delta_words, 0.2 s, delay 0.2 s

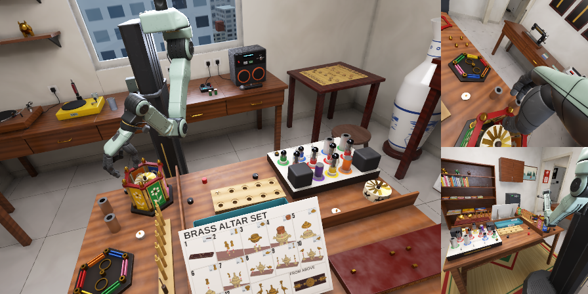R -440 566 732, 0 100 0, -85 0 -53, 54, tips 19 19 149, 31 93 150, 9 93 150, -13 49 80. Base. Camera 818, -6 56 82, 99 10 0

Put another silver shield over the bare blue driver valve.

R right 1 tipaway 0 open 1t500500500r500499500 B439499514
